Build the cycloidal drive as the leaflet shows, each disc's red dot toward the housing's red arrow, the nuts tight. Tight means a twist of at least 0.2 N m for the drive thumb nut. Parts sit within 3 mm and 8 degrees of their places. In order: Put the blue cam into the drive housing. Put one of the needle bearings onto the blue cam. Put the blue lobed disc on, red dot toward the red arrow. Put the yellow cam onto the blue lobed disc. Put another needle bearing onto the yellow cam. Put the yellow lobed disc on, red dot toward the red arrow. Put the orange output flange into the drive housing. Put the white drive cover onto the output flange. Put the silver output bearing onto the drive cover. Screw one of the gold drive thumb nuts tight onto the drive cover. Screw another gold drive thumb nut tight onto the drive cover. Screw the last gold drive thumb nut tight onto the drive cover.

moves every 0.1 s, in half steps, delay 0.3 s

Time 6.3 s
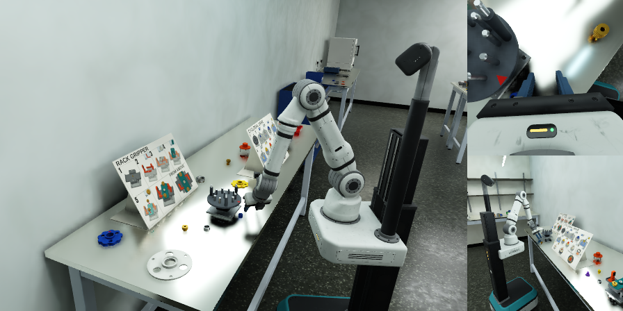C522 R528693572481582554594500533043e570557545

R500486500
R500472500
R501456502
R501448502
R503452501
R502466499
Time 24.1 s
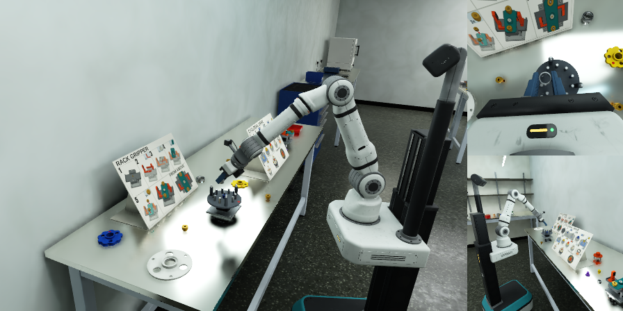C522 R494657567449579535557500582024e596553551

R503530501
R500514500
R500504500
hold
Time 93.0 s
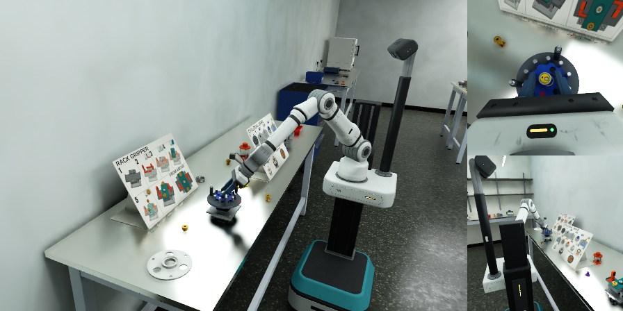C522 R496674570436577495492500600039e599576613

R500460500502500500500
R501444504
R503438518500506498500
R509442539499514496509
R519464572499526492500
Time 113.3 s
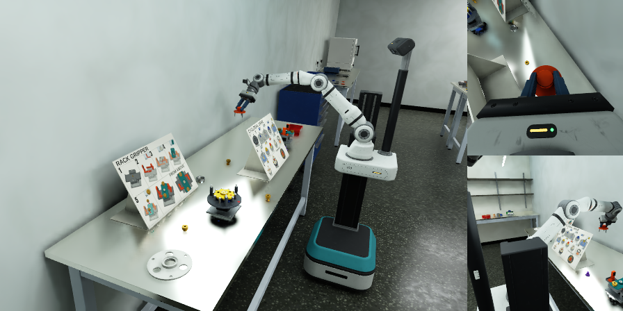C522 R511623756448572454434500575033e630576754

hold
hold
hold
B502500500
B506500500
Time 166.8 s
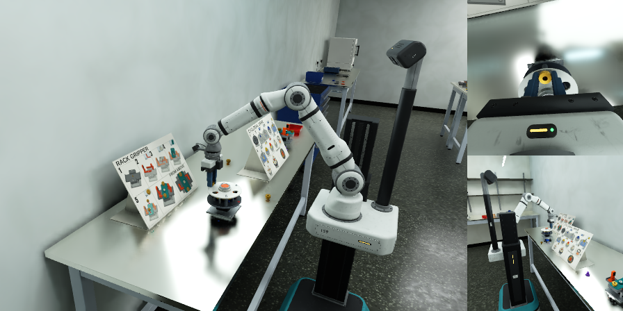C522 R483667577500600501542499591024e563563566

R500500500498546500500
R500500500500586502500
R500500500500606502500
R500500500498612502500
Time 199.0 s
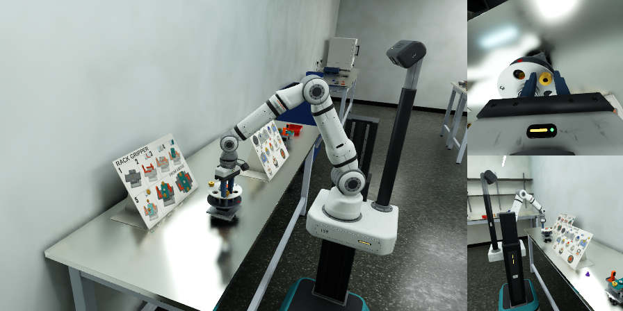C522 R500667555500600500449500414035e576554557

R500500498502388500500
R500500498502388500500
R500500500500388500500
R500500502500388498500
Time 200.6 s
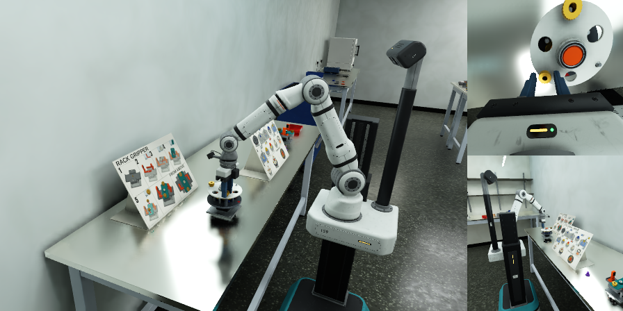C522 R500667555500600500539500592035e576554557

hold
hold
hold
hold
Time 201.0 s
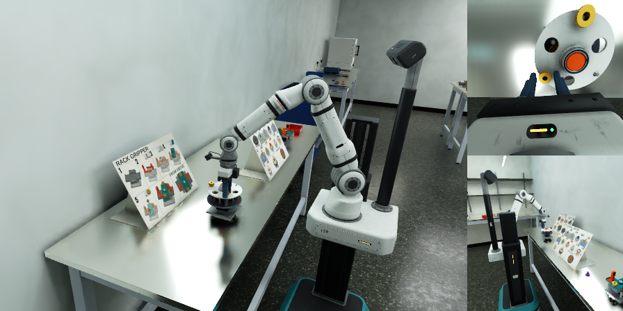C522 R500667555500600500529500596034e576554557

hold
R500500500500508500500
R500500500500546500500
R500500500500588500500
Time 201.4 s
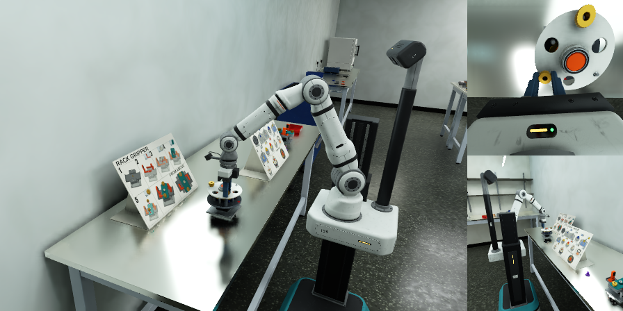C522 R500667555500600500529500596024e576554557

R500500500500608500500
R502500502500610500500
R502500502500612500500
R502500502500612500500
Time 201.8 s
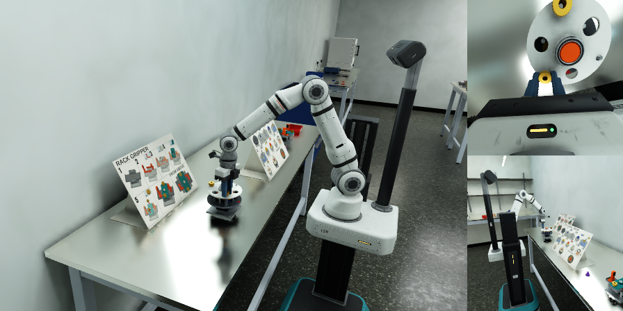C522 R500667555500600500566500575024e576554557

R502500502500612502500
R505500503500612502500
R505500503498612500500
R505500503498612500500
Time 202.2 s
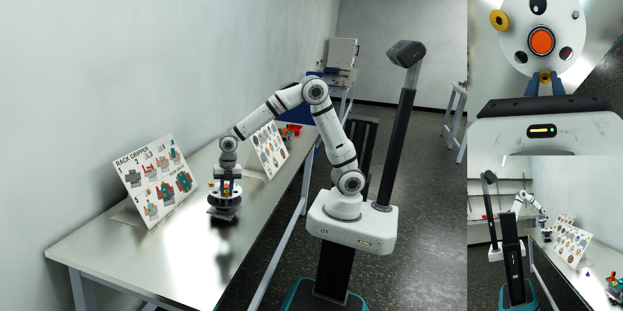C522 R500667555500600500600500503024e576554557

R507500503500612500500
R506500501500612498500
R506500501500612498500
R508500501500612498500
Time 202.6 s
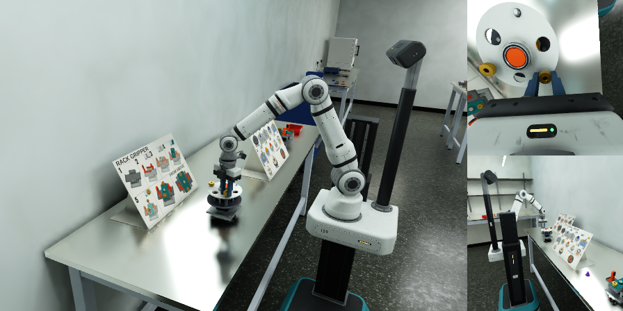C522 R500667555499600500570500429024e576554557

R508500501498612498500
R508500499498612498500
R508500499500612498500
R508500499500612498500
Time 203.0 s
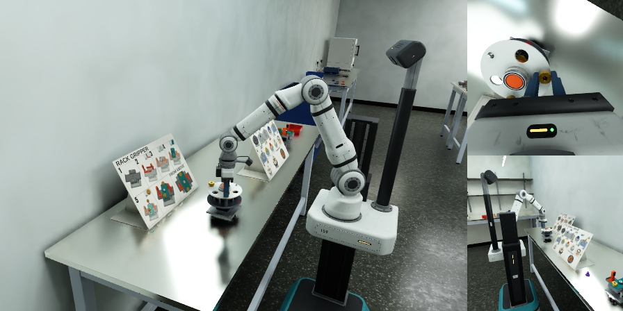C522 R500667555499600500495500400024e576554557

R508500497498612498500
R506500497498612500500
R506500497498612500500
R506500497498612500500
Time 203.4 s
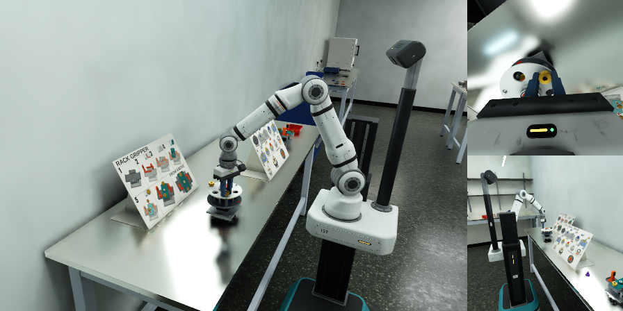C522 R500668555500600500424500436024e576554557

R506500497498612500500
R503500495498612500500
R503500495498612500500
R504500497498610500500
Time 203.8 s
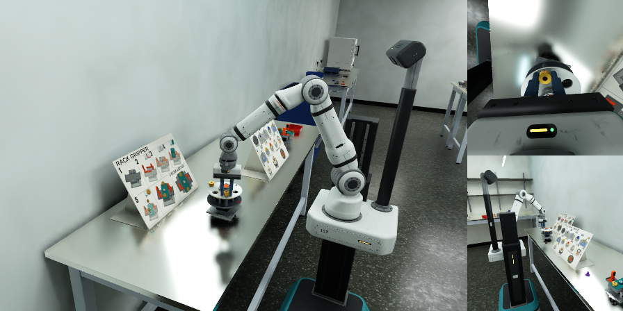C522 R500668555500600500401500512024e576554557

R504500497498610500500
R502500498498604500500
R502500498500568500500
R502500498500526500500
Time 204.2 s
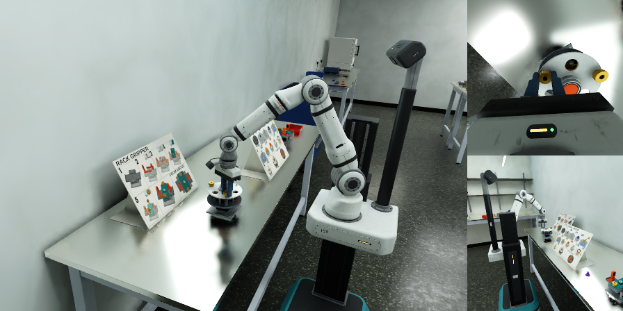C522 R500668555500600500441500581024e576554557

hold
hold
R502500498500500500511
hold
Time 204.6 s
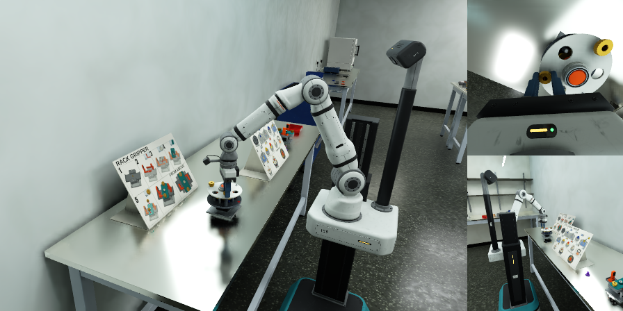C522 R500668555500600500478500598024e576554557

hold
hold
R500498502500474500500
R500498500500430500500
R500500500500400500500
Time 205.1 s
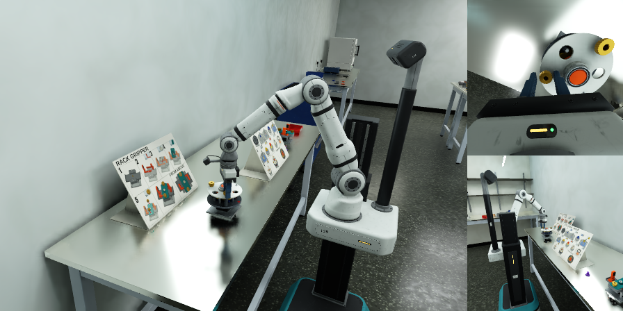C522 R501668555500600500478500598035e576554557

R500500500500390500500
R500500500500388500500
R500500500500388500500
R500500500500388500500
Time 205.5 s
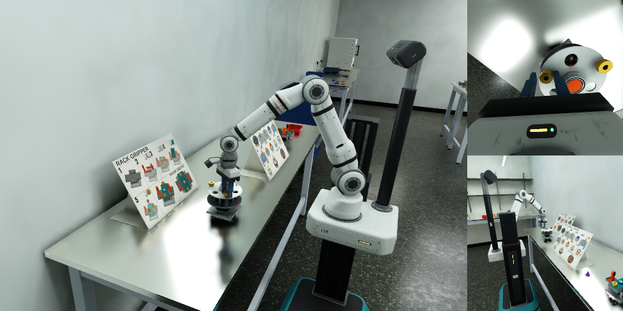C522 R500668555500600500439500579035e576554557

R500500500502388500500
R500500500502388500500
R500500500500388500500
R500500500500388498500
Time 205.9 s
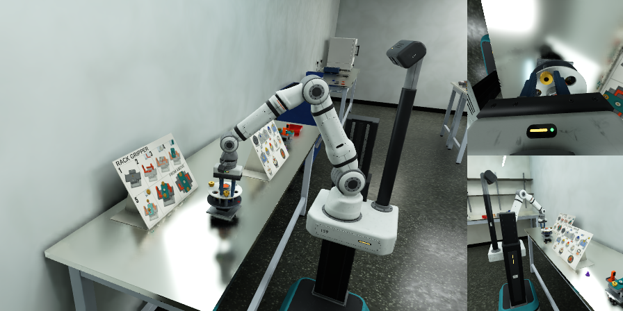C522 R500668555500600500400500510035e576554557

R500498500500388498500
R500500500500388500500
R500500500500390500500
R500500500502390500500
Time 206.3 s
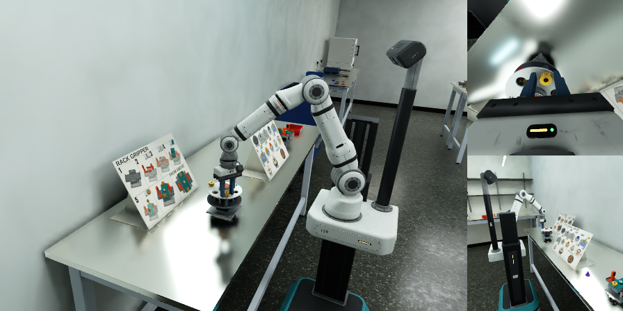C522 R501668555500600500425500433035e576554557

R500500500502388500500
R500500500500388500500
R500498502500388500500
R500498500500388500500
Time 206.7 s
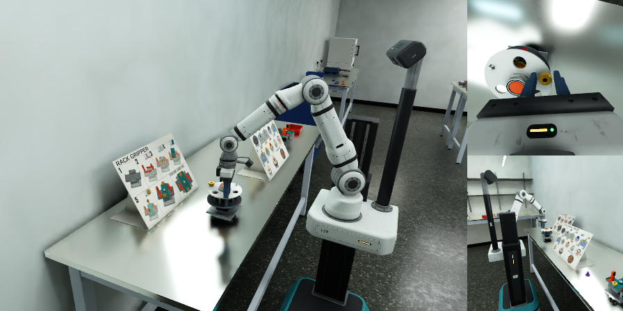C522 R500668555500600500498500400035e576554557

R500500500500388500500
R500500500500388500500
R500500500500388500500
R500500500502388500500
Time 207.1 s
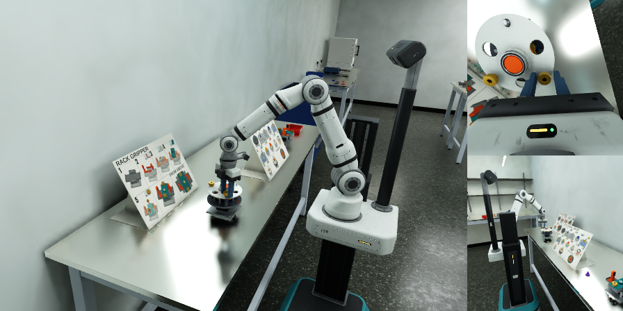C522 R500667555500600500572500430035e576554557

R500500500502388500500
R500500500500388500500
R500500500500388500500
R500500500500390500500
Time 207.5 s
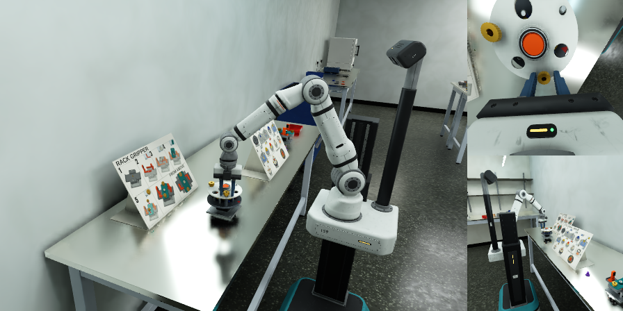C522 R500668555500600500600500506035e576554557

R500500500500390500500
R500500500500412500500
R500500500500456500500
hold
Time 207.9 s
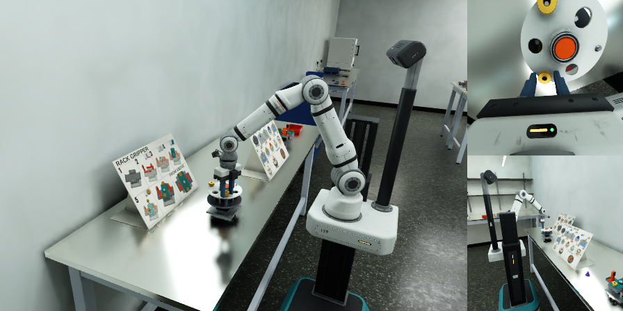C522 R500668555500600500564500577035e576554557

hold
R500498500500500500465
hold
hold
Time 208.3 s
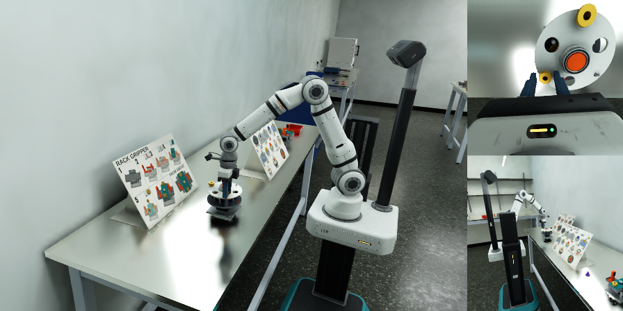C522 R500668555500600500529500596035e576554557

hold
R500500500
hold
R500500500500526500500
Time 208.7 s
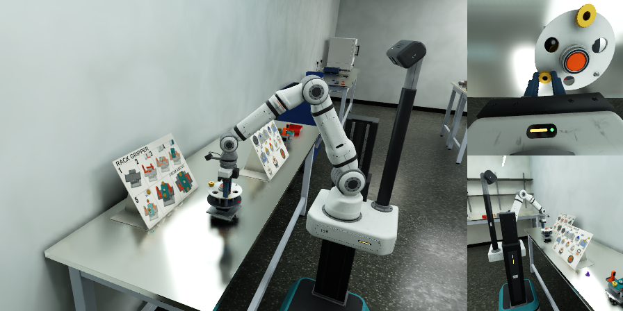C522 R500668555500600500529500596024e576554557

R500500500500568500500
R500500500500600500500
R500500502500610500500
R500500502500612500500
R502500502500612500500
